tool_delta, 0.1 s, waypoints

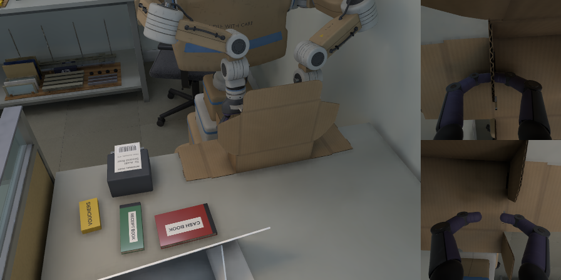R 73 784 868, 6 98 -21, -97 1 -25, 30, tips 0 -24 130, 0 23 130. L 289 828 876, 5 98 -21, -98 0 -22, 0, tips 0 10 130, 0 -5 129. Base. Camera 832, -1 67 74, 100 2 0

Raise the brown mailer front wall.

R475524481499500500501t500500499i500500500 L499500502500499500500t500481486i500526480 B500500500
